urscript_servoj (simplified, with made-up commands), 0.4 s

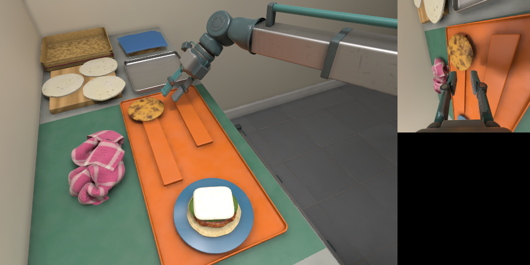R joints -26 85 157 153 41 -67 15, 746 499 75, 4 70 -72, 3 -72 -70, 30. Torso joints 630. Camera 169 643 498, 66 -26 -71, -38 -92 -2
servoj([-0.4599, 1.4916, 0.157, 0.153, 0.7238, -1.1629, 0.2575])
rq_move(176)
set_torso([0.630])

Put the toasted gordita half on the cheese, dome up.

servoj([-0.4387, 1.4816, 0.166, 0.162, 0.7627, -1.1506, 0.3029])
